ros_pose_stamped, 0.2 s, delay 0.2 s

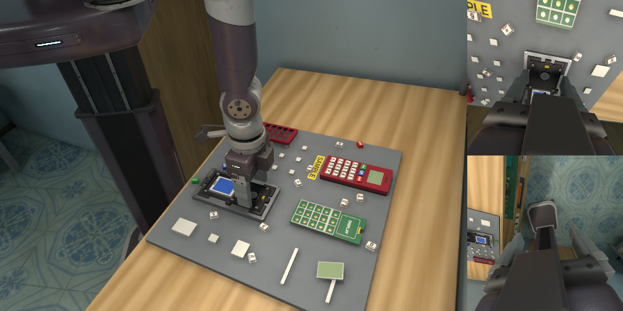R 342 -76 287, 0 0 -100, 0 -100 0, 94. L 248 400 53, 0 0 -100, 89 -46 0, 66. Base. Camera 716 427 572, -74 -9 -67, -1 99 -12
right_pose: {position: {x: 0.3415, y: -0.0765, z: 0.2867}, orientation: {x: 1.000, y: 0.000, z: -0.001, w: 0.001}}
right_gripper: {position: 0.0940}
left_pose: {position: {x: 0.2476, y: 0.4003, z: 0.0534}, orientation: {x: 0.854, y: 0.520, z: -0.001, w: 0.000}}
left_gripper: {position: 0.0662}
base: {forward: 0.0000, left: 0.0000, turn_left: 0.000}

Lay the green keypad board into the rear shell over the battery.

right_pose: {position: {x: 0.3416, y: -0.0764, z: 0.2868}, orientation: {x: 1.000, y: 0.000, z: 0.000, w: 0.000}}
left_pose: {position: {x: 0.2678, y: 0.4421, z: 0.0588}, orientation: {x: 0.854, y: 0.520, z: -0.002, w: 0.000}}
left_gripper: {position: 0.0688}
